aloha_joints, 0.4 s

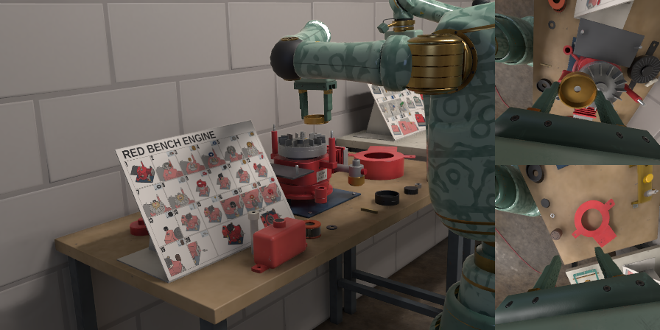R joints 110 66 -80 96 153 -143 2, 467 -404 1111, 0 -1 -100, 100 -10 0, 64. L joints 100 10 -83 80 132 -120 20, 510 8 1020, -1 -1 -100, 100 -1 -1, 67. Torso joints 302. Base. Camera -384 1244 1263, 66 -71 -24, -74 -68 -5
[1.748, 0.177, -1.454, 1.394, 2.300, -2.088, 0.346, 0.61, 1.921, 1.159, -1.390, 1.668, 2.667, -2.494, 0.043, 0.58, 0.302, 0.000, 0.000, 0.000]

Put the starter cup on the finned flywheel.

[1.708, 0.000, -1.427, 0.981, 2.175, -2.061, 0.176, 0.52, 1.923, 1.159, -1.391, 1.669, 2.669, -2.495, 0.045, 0.58, 0.302, 0.000, 0.000, 0.000]
